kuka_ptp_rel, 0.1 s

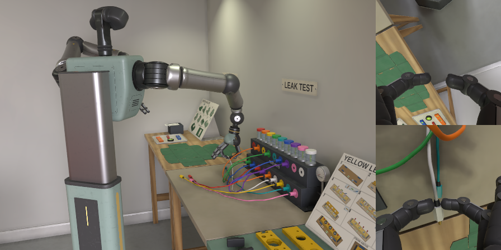R joints 78 53 -106 65 -67 16 -14, 522 -428 62, -12 20 -97, -46 86 23, 8, tips 0 -15 129, 23 87 141, 0 11 130, -23 84 142. L joints 122 30 -114 123 -69 19 96, 433 120 318, 0 0 -100, -10 100 0, 20, tips 0 20 129, 23 -103 129, 0 -18 131, -23 -102 129. Torso joints 838. Base. Camera -1258 -883 628, 91 35 -20, 35 -94 -4

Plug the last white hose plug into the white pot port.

R: GRIP(0.0)
R: SET_index({index_x 0.0, index_y -2.1, index_z 1.2})
R: SET_ring({ring_x 0.0, ring_y -0.9, ring_z 0.9})
L: GRIP(19.6)
